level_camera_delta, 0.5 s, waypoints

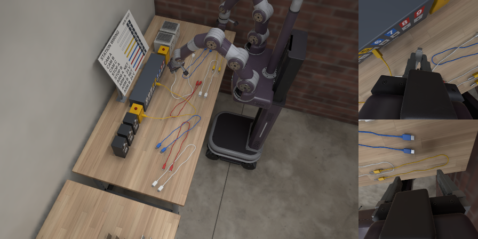R 291 1416 1561, 0 100 0, 29 0 96, 94. L -35 1451 1271, -17 94 31, 86 -1 50, 17. Base. Camera 1551, 0 85 53, 100 0 0

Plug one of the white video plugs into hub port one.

R500500500500500500500 L453499389499463501483 B500500500
